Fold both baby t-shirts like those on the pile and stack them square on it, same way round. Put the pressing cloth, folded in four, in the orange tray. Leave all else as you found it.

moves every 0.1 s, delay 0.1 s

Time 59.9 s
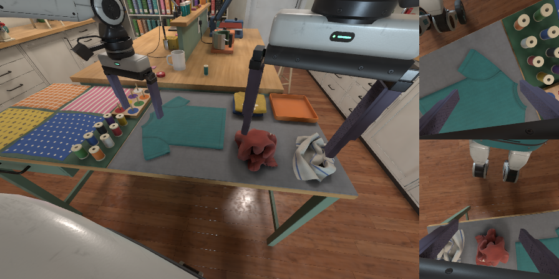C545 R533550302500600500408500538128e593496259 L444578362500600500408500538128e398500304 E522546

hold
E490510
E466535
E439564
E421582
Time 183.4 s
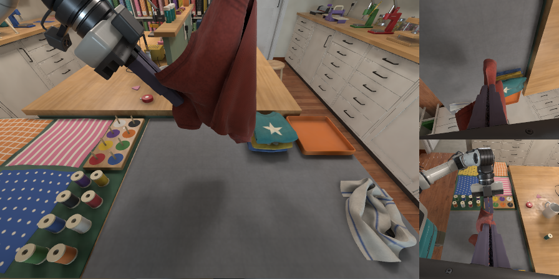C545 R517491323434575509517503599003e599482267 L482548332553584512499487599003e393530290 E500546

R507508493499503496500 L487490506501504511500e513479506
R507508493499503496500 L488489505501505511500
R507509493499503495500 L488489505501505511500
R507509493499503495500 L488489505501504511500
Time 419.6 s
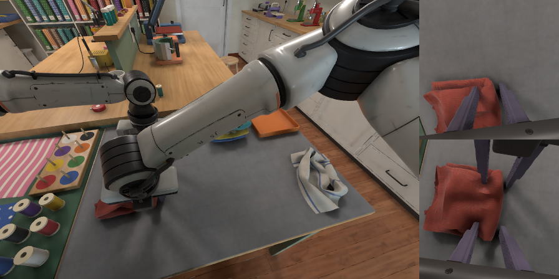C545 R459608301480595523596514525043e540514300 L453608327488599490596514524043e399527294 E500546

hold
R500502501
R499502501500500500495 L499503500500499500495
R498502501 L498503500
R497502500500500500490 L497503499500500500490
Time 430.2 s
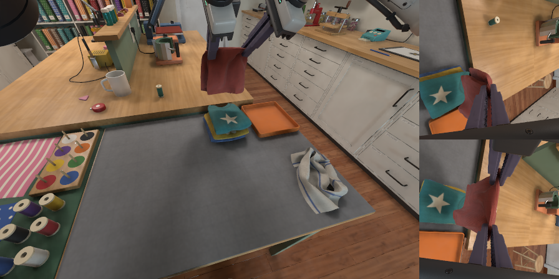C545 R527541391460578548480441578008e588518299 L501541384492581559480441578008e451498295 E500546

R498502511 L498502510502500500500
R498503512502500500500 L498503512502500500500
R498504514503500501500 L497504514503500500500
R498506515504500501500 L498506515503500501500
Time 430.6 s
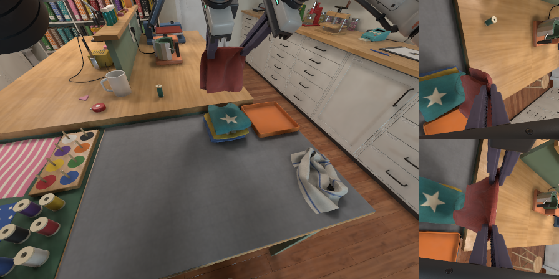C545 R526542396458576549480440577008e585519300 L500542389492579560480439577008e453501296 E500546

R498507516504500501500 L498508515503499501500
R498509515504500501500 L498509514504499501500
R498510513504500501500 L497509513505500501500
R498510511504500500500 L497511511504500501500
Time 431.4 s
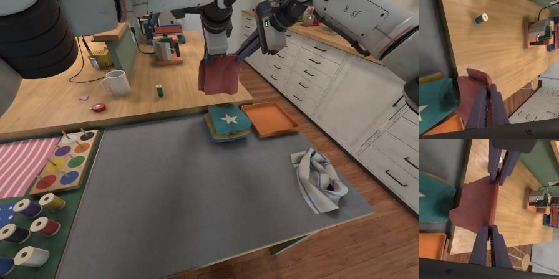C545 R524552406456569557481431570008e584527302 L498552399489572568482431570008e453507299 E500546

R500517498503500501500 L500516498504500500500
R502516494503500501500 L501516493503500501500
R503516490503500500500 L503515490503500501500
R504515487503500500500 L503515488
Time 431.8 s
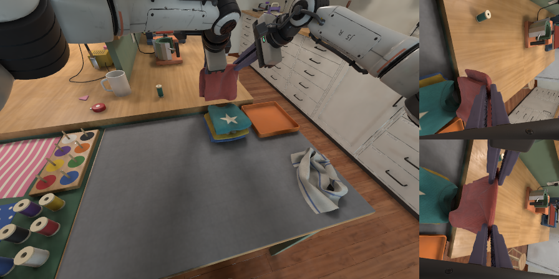C545 R524559405455566560482428567008e592532300 L498559398488569572483427567007e450506299 E500546

R503514486502500501500e521505490 L503514487502500500500
R503513487502500501500 L503513487503500501500
R503513487503500501500 L503514487503499501500
R503514487503500501500 L504513487503499501500
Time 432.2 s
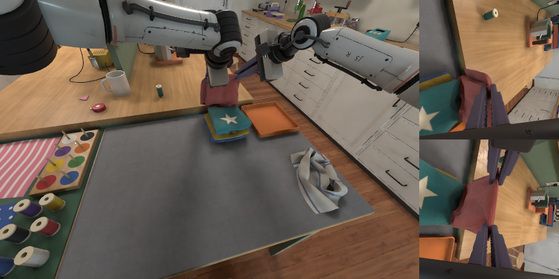C545 R526566399455563563483425564008e600535295 L500566392488566575483425564007e448505299 E500546

R504513487503500501500 L504513486503500501500e503495497
R504513486503500501500 L504512486503500501500
R504513486503499501500 L504512486503500501500
R504512486503499501500 L503512486503500501500
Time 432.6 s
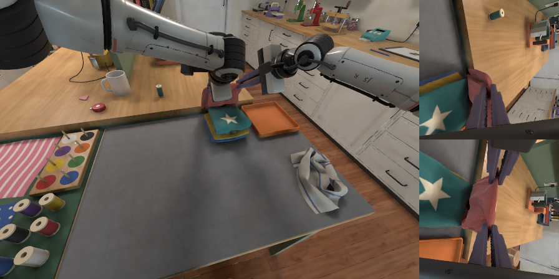C545 R527571393454559566485422560007e608539291 L501571386487562578484422560007e450504298 E500546

R503511485502500501500 L503511486503500501500
R503510485503500500500 L504511485503500501500
R504510486503500500500 L504511485
R504511485502500501500 L504510485502500501500
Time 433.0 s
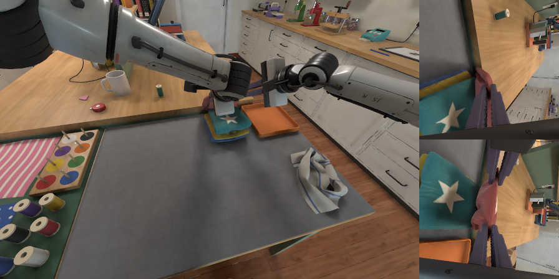C545 R529576386453556568485419556007e613542286 L503576380486558580485419556007e451504298 E500546

R504510485502500501500 L504509485503500501500
R505509484503500501500 L504509484503499501500e502508503
R504508484503500501500 L504509484503499501500
R504508484502500501500 L504509484503500500500
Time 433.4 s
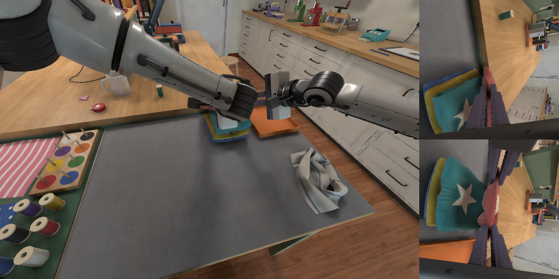C545 R531580380453553571486416553007e618545280 L505580373485555582486417553007e453506299 E500546

R504507485502500500500 L504507485503500501500
R504506486502500500500 L503506486502500501500e503506502
R503506488502500501500 L503505488502500501500e499509504
R502505489 L502505489e500509504
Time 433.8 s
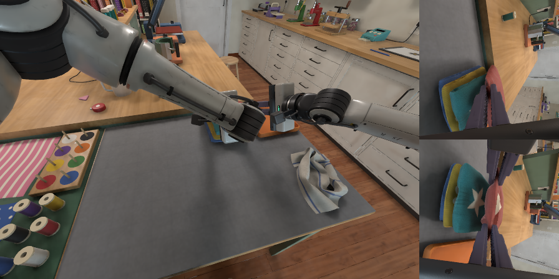C545 R533583373452550572487415550007e622547275 L506583366485552584487414550007e454508299 E500546

R502503491501500500500 L502503491502500500500
R502502494501500500500 L502503494
R501502497 L501502497
hold
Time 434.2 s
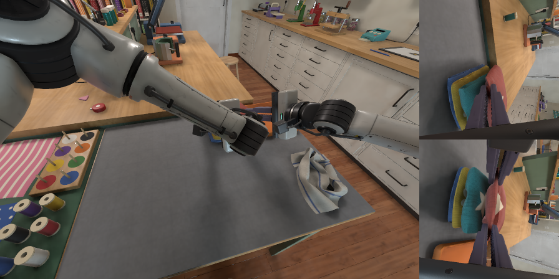C545 R533585370452549573487414549007e624549272 L507585363485550585487413548007e455510300 E500546

hold
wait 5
R500500500501500500500
hold
hold
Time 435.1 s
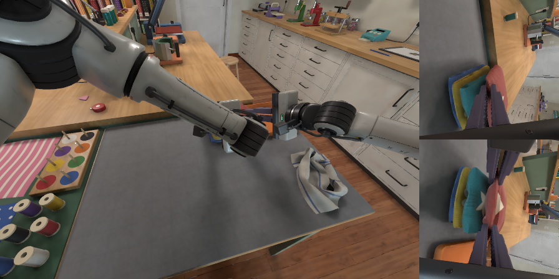C545 R533585370452548573487413549007e624549272 L507585363485550585487413549007e455510300 E500546

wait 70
R501500498 L500500498
R502500497 L500500497
R502500497 L501500496
R501500497501500500500 L501500497
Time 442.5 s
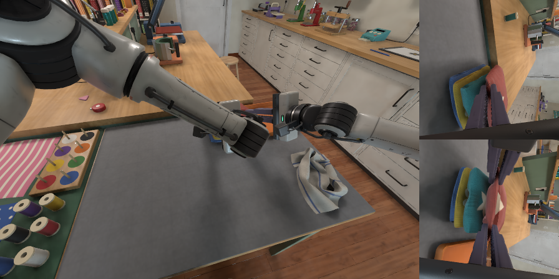C545 R534585369452548573488413549007e624549271 L507585362485550585487413548007e455510300 E500546

L500500498
L500500499
R500500500
hold
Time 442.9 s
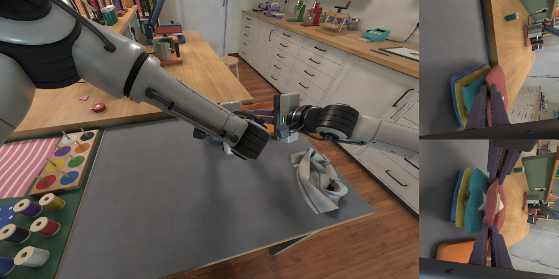C545 R534585368452548574488413548007e625549271 L508585361485550585487414549007e455510300 E500546

hold
L500500500500500500505
R500500500500500500503 L500500500500500500503
R500499500500500500514 L500499500500500500514
hold
R500499499500500499511 L500499499501500501519
R500499499 L500499499
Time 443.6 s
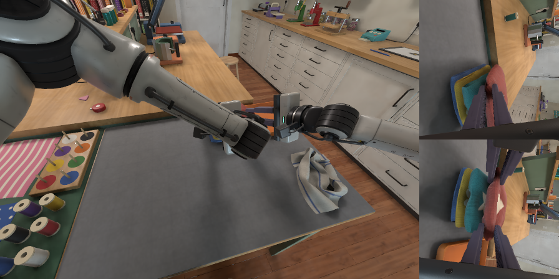C545 R534585368452548574487413548032e625549271 L508585361485550585488413548012e456510300 E500546

L500499499500500500500
hold
hold
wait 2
R502499494 L502500494
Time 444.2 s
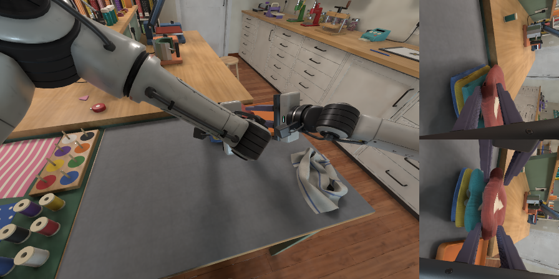C545 R534585368453548574487413548032e625549271 L508585361485550585488413548032e455509300 E500546

R503499487499500501500 L504499488
R505498482 L506498483
R506498481 L505498480
R506497481499501500500 L503497480499500499500
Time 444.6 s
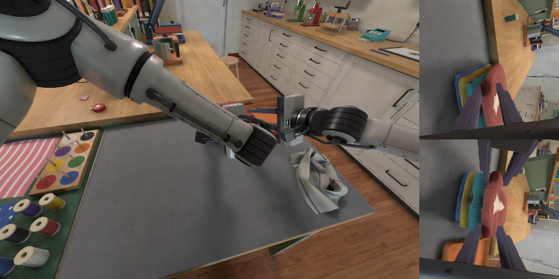C545 R536584362452548573488414549032e628548265 L510584355485550585488413548032e457509299 E500546

R507496482498500499500 L502496481498500499500
R508494484496500499500 L500494482496500499500e498490496
R508492485494500499500 L500491483494500499500
R508487485494500499500 L499488483494500499500
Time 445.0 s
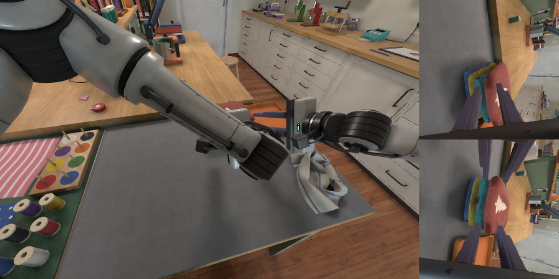C545 R539582354453552572487416552032e631545260 L510582347486554583487416552032e456505297 E500546

R509485487494500498500 L498486484494500498500
R508486489495500498500 L498486487495500499500
R506489492496500499500 L499488491496499499500
R503494496 L500494495
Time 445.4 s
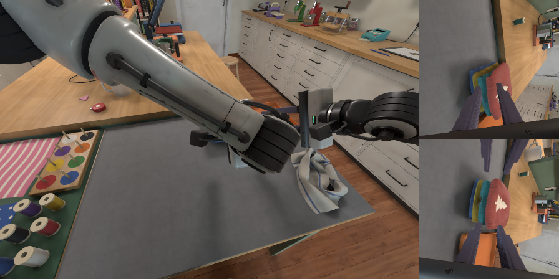C545 R543576349455559567485421559032e633541257 L510576341487560579485420559032e452501296 E500546

hold
L500500500
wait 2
L499500500
R502500498498501500500 L497499499499501499500
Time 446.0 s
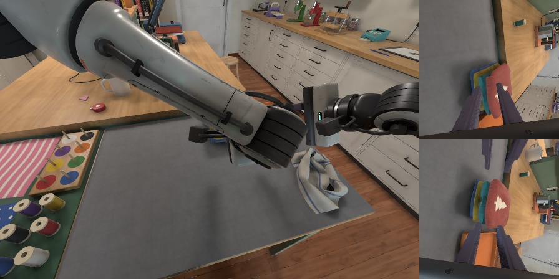C545 R543575348455559567485421560032e633540257 L509575340487561578484421560032e451500296 E500546

R504501496496503501500 L495497497498502498500
R505501494495505501500 L493496496497502497500
R506501492495506501500 L491496495496502497500
R507501491493507501500 L489496493496502496500
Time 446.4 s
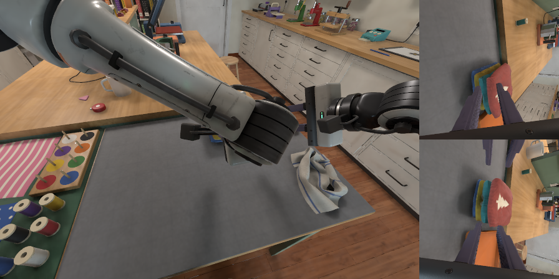C545 R545575346457563565489425565032e633540256 L507574338491565576483424563032e444499296 E500546

R509501489492508501500e501493499 L487494492496503495500
R509502488491509501500 L486494491495503494500
R510502487490510501500 L485494491494503494503
R510503486489510502500 L485494491493504494500
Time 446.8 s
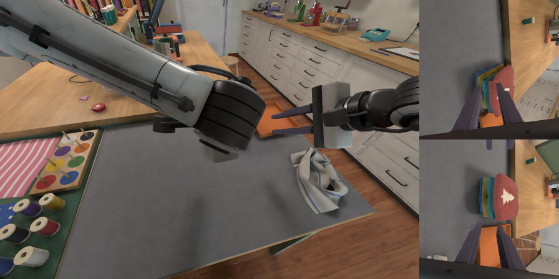C545 R549576342465570562500434575032e633537256 L501571335500570571480430569032e429498295 E500546

R510503486490510502500 L484493491494504494500
R509503486490510501500 L484494490494503494500e462501490
R509503486490510501503 L484494490494503494500e463502488
R509503487489510502500 L484495490494504494500e463506487
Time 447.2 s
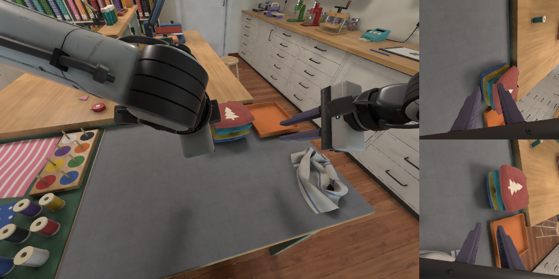C545 R553577335472578555514446583032e633536255 L494569330511576564478439576035e412499291 E500546

R509503486489510502500 L485495490494504494500e463509486
R509503486490510501500 L485496491493504494500e465510484
R509503486490510501500 L484496491493503494500
R508503486490511501500 L484496490494503494500
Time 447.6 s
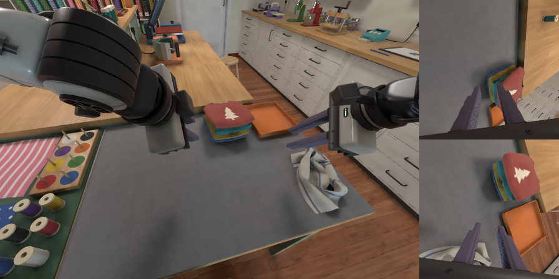C545 R557578329477586546528460587035e633535256 L487566326522580556478449583035e396503284 E500546

R508503486489511501500 L485497490494504494500
R508503487489510502500 L485497491494503493500
R508503487490510501500 L485497491495502493500
R508504486492512500500 L485498491496502492500
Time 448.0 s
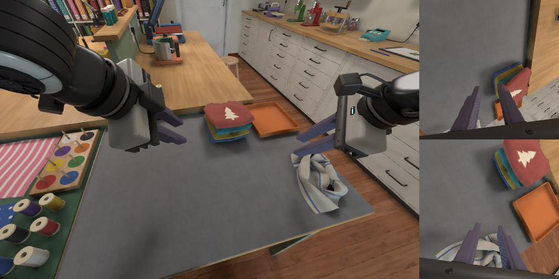C545 R561580323482592535543475587035e633534256 L481565322533582547477458588035e383510275 E500546

R508504486493513499500 L484498491496502492500
R508504487493512498500 L484498491496502492500
R508505487492512498500 L485498491496502492500
R508506487492513499500 L485498491495501492500
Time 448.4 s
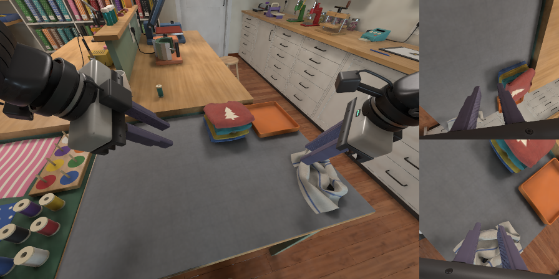C545 R564581317489595528558484579035e632534258 L474564318544580541475467591035e372519263 E500546

R507506487493513499500 L485497491496501492500
R507506487493512498500 L485497491496502491500
R507507486493512498500 L485498491496502491500
R507507486493513499500 L485497492496501492500
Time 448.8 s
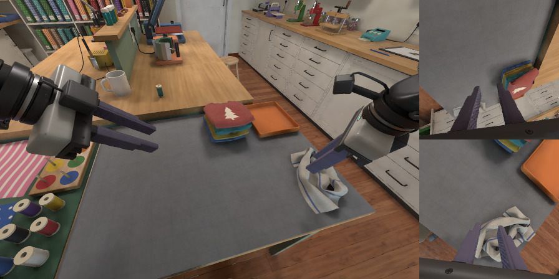C545 R568584311496598519573490568035e632534258 L467562314555575535473476593035e366527250 E500546

R507508487492513499500 L485497491496501492500
R507508487492512499500 L485498491496502492500
R506508487493512498500 L485498492495502492500
R506508487493513498500 L485498491495502492500
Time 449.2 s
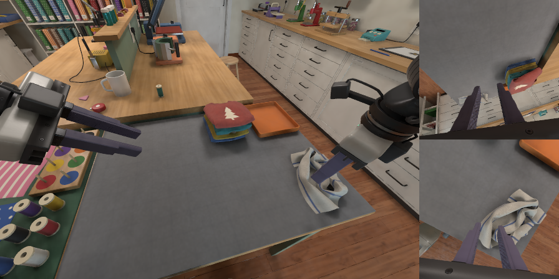C545 R571587305500600508584496554035e632535259 L460561310565570530473485595035e363533239 E500546

R506508487493512499500 L485498491496502492500
R505508488493512499500 L486498492496501492500
R505508489494511499500e500497498 L488498493497501493500
R504507491495509499500e501498498 L489499494497501494500
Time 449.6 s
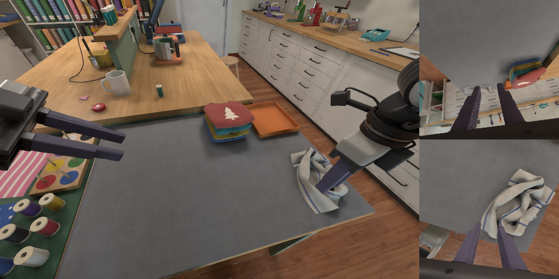C545 R573591300502600497593499537035e632535258 L454560306574563524474494596035e362537230 E500546

R503505492496507499500 L491499495497501495500
R502504493496506499500 L493499496498501496500
R502503495497505499500 L494500497499501497500
R501502497
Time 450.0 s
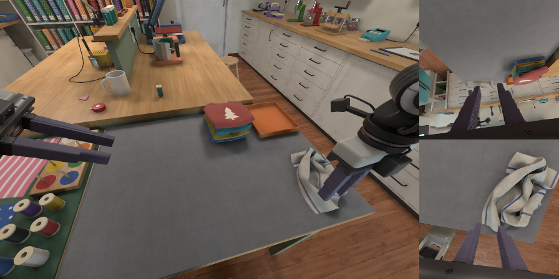C545 R574593297503600491596500526035e632535258 L450560304579558521475499597035e362539225 E500546

L499500500499500500500
hold
L500500500
R500501500
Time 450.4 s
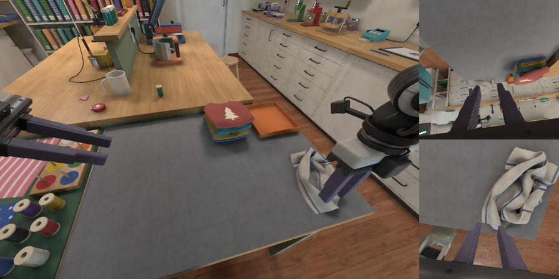C545 R575594296503599490597500525035e632535258 L450560304579557520475500597035e362539225 E500546

R499506500
R498512500500500501500
R497516500501500501500
R497517500502500501497
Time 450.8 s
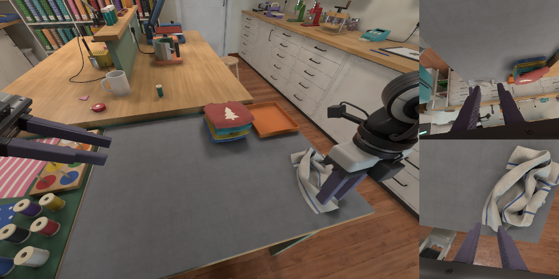C545 R574598296502600491597500526035e632537258 L450560304579557520475500597035e362539225 E500546

R497518499
R497518499501501500500
R497516500
R497514500501500501500
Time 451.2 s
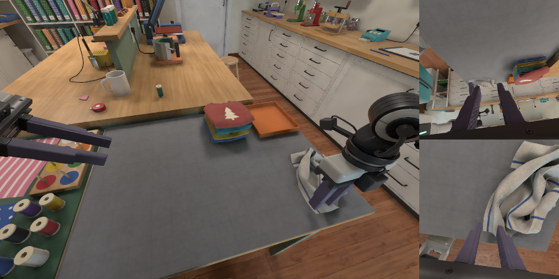C545 R572606296502600492597500525032e632539257 L450560304579557520475500597035e362539226 E500546

R498508500
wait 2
R500501500
hold
R500502500
hold
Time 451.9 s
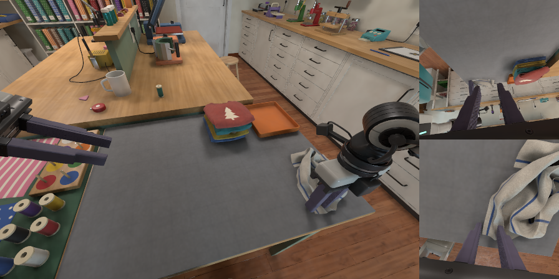C545 R572608296501600493597501525032e633540257 L450560304579557520475500597035e362539226 E500546

R500502500
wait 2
R500502500
hold
R500501500
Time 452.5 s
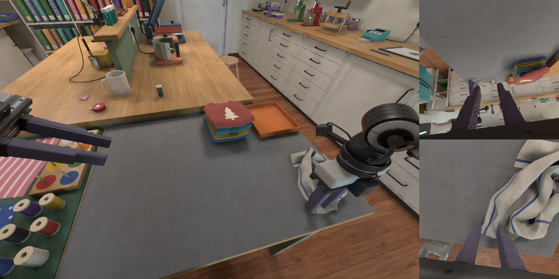C545 R572609296501600493597501525032e633540257 L450560304579557520475500597035e362539226 E500546

hold
R500502500
R501502500500500500496
hold
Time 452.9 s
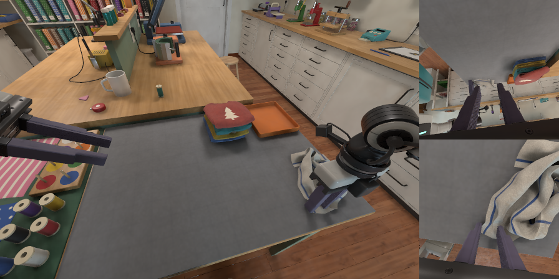C545 R572609296501600493597501525032e633540257 L450560304579557520475500597035e362539226 E500546

R502501500500500500492
R502502500
R502502500
R502502500500500500497
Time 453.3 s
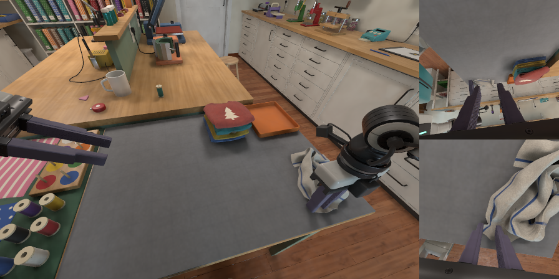C545 R573609296501600493597501525024e633540256 L450560304579557520475500597035e362539226 E500546

R502502500500500500495
R502502500
R502502500500500500497 L500500500
hold
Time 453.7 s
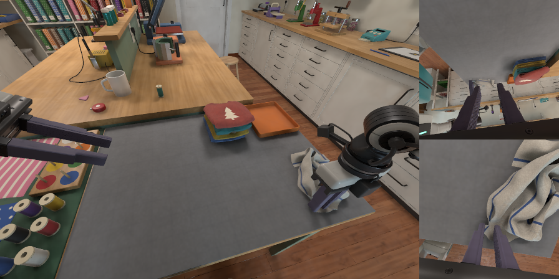C545 R574609296501600493597500525016e633540256 L450560304579557520475500597035e362539226 E500546

R502503500499500500497
hold
R503502501500500500493
R505503501500500500493
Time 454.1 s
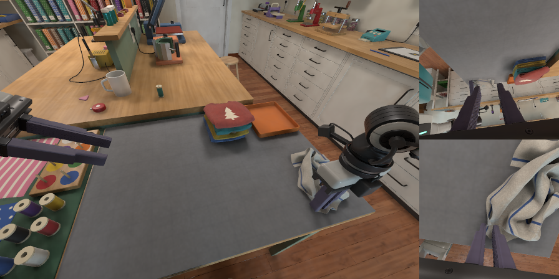C545 R574609296501600493597500525006e633540255 L450560304579557520475500597035e362539226 E500546

R504503500
R503502500
R502503500499500500495
hold
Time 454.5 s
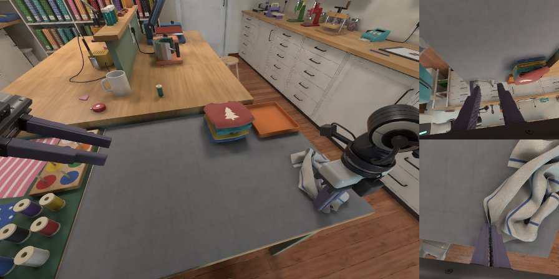C545 R575609297501600493597501525002e634540255 L450560304579557520475500597035e362539225 E500546

hold
hold
R501496501500499500500
R501491502501498500500
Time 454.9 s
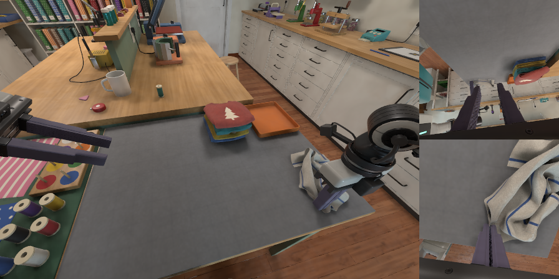C545 R575609297501600493597501526002e633540255 L450560304579557520475500597035e362539225 E500546

R500486502501498500500
R499482503501497500500
R499478504502496500500
R498475505502495500500
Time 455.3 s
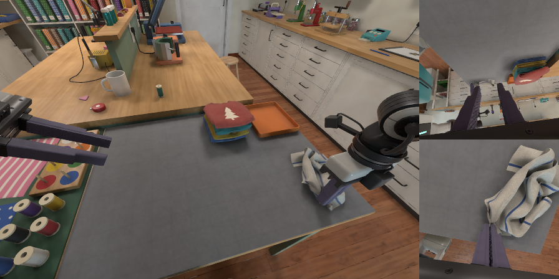C545 R575601298501600495595501530002e633538255 L450560304579557520475500597035e362539225 E500546

R497471506502494500500
R497468507502494500500
R496467507502494501500
R496467507502493501500
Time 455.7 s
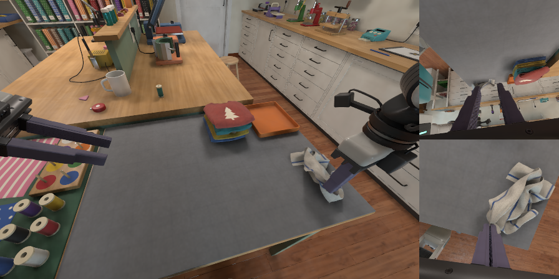C545 R574587301500600499592500539002e632535258 L450560304579557520475500597035e362539225 E500546

R495467508503490500500
R494467508504489500500
R492467508505488501500e495487508
R491466509505488501500
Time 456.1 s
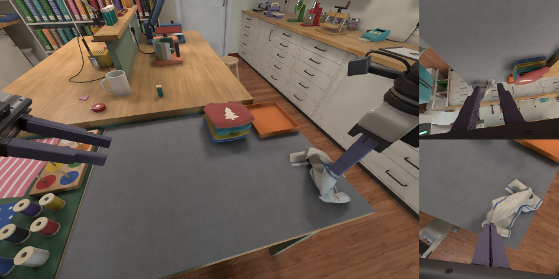C545 R571572304499600505585498553002e630530262 L450560304579558520475500597035e362539225 E500546

R490466510504488501500
R490467510504487501500
R488467510504487501500e493483509
R487467510505488501500e492475505
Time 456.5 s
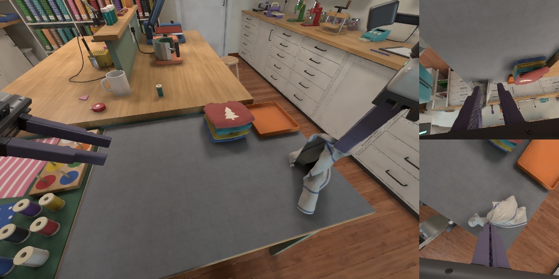C545 R566557309496599511573495568002e627524267 L450560304579558520475500597035e362539225 E500546

R486468509505488501500e491473503
R485468508504488501500e491474502
R485469508504488501500e490478504
R484470507505488501500e490478502
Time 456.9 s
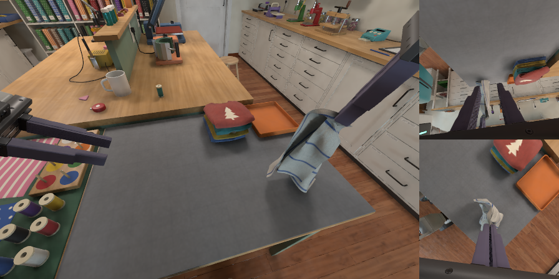C545 R560543312493598516560491580002e622513268 L450560304579558520475500597035e362539225 E500546

R483471506505488501500e489480503
R483471505505488501500e488483505
R483472505505488500500e488481502
R484475504505489499500e489481500
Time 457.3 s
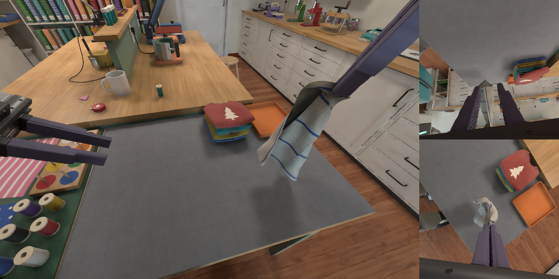C545 R552530315488597522544485589002e617504270 L450560304579558520475500597035e362539225 E500546

R490485502504494499500
R497496501502498500500
R500500500
hold
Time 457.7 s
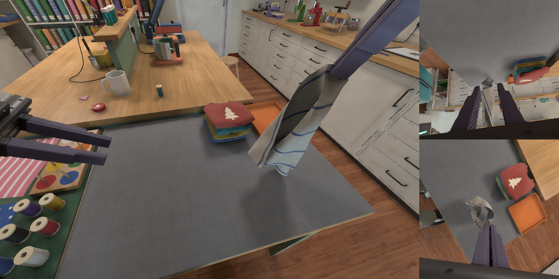C545 R550526315488596525539482590002e615501270 L450560304579558520475500597035e362539225 E500546

hold
R492489502502495499500
R483479503505491499500
R477474503507490498500e484479500
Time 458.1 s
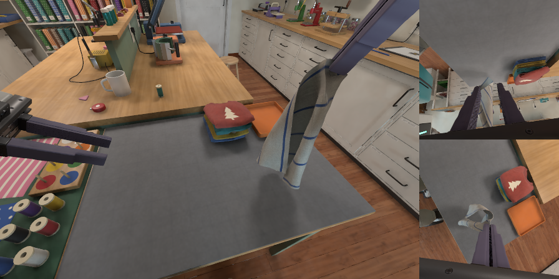C545 R546522316487595527532478592002e612498271 L450560304579558520475500597035e362539225 E500546

R477475503507489498500e484477497
R476475503507489498500
R475476504507489499500
R473476504506489499500
